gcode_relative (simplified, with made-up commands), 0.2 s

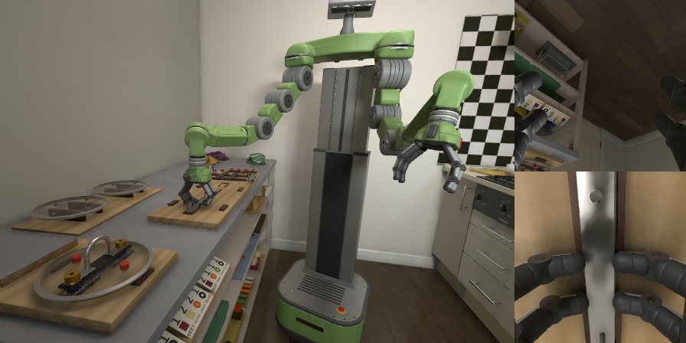R 628 -336 23, 1 0 -100, 32 -95 0, 19, tips 18 -18 130, 18 17 130, -18 17 130, -18 -17 130. L 519 331 198, 31 -14 -94, 39 92 0, 96, tips 18 56 147, 18 -56 147, -18 -56 147, -18 56 147. Base. Camera 1255 269 344, -85 -49 -22, -50 86 3

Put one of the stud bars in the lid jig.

T1 G91 G1 X0.0 Y0.0 Z0.0 A0.0 B0.0 C0.0 S21.9
T1 M100 (thumb) 0.0 -1.0 0.0
T1 M100 (index) 0.0 2.1 -0.8
T1 M100 (middle) 0.0 2.1 -0.9
T1 M100 (ring) 0.0 -1.9 -0.9
T2 G91 G1 X0.0 Y0.0 Z0.0 A0.0 B0.0 C0.0 S96.6
